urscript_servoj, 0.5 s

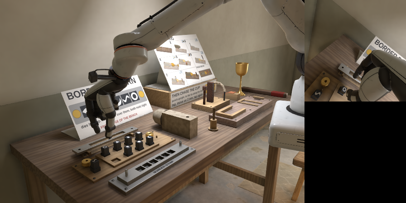R joints -43 40 81 -59 55 72, 657 414 97, 0 0 -100, 96 -27 0, 22, tips 22 36 176, 22 96 178, 9 62 106, -14 57 94, -31 55 84. Torso joints 506. Base. Camera 149 996 413, 46 -84 -29, -88 -48 -3
servoj([-0.7481, 0.7052, 1.4146, -1.0358, 0.9520, 1.2616])
rq_move(213)
set_thumb([0.022, 0.036, 0.176])
set_index([0.022, 0.096, 0.178])
set_middle([0.009, 0.062, 0.106])
set_ring([-0.014, 0.057, 0.094])
set_little([-0.031, 0.055, 0.084])
set_torso([0.506])
set_base([0.000, 0.000, 0.0000])

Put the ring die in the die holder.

servoj([-0.7501, 0.7388, 1.4199, -1.0549, 0.9155, 1.3156])
set_index([0.022, 0.097, 0.178])
set_ring([-0.014, 0.058, 0.094])
set_little([-0.030, 0.055, 0.085])
